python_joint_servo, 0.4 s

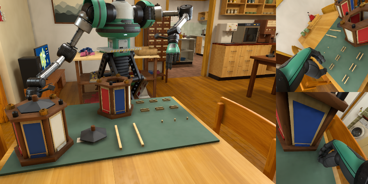R joints -13 32 36 67 37 -38 14, 301 -671 28, 15 11 -98, 58 -82 0, 5, tips 18 40 124, 23 61 124, 3 61 122, -10 40 66, -21 39 59. L joints 98 47 -117 115 63 -35 34, 433 55 248, 0 0 -100, -66 75 0, 20, tips 15 -29 125, 24 -64 126, 6 -64 125, -10 -40 66, -22 -39 60. Torso joints 372. Base. Camera 1155 -735 468, -74 57 -34, 61 79 0
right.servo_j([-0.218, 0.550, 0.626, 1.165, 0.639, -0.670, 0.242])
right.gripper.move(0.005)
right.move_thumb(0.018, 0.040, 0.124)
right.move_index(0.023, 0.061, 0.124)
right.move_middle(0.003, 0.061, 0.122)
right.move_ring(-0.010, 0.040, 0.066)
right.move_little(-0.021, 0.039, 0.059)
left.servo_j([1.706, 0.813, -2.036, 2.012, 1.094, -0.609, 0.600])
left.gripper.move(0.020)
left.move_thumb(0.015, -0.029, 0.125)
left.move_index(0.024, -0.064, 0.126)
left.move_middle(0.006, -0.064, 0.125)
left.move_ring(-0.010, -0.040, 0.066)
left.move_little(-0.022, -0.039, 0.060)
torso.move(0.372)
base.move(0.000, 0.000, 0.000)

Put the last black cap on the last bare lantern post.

right.servo_j([-0.242, 0.554, 0.638, 1.204, 0.643, -0.694, 0.247])
right.gripper.move(0.000)
right.move_thumb(0.017, 0.057, 0.117)
right.move_index(0.022, 0.054, 0.122)
right.move_middle(0.004, 0.052, 0.118)
right.move_ring(-0.010, 0.041, 0.066)
left.servo_j([1.706, 0.814, -2.036, 2.013, 1.093, -0.609, 0.601])
left.gripper.move(0.021)
left.move_thumb(0.016, -0.029, 0.125)
left.move_middle(0.006, -0.065, 0.125)
left.move_ring(-0.010, -0.041, 0.066)
left.move_little(-0.021, -0.039, 0.060)
